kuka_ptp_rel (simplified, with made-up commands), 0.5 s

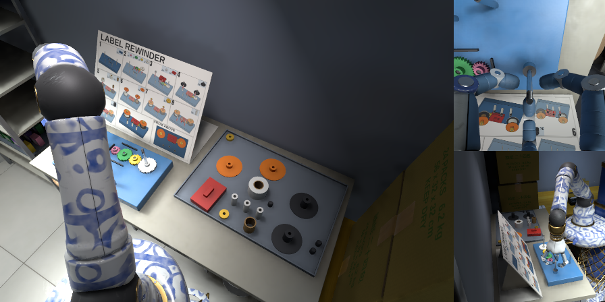R joints -14 40 27 81 -19 63 4, 518 280 90, 1 0 -100, 76 64 1, 30, tips 0 -23 133, 20 12 133, -20 11 132. Torso joints 505. Camera -12 -192 756, 61 5 -79, 12 -99 4

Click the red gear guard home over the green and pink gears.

PTP_REL {A1 5.51, A2 -9.02, A3 1.43, A4 4.03, A5 3.67, A6 4.30, A7 -4.75}
GRIP(29.9)
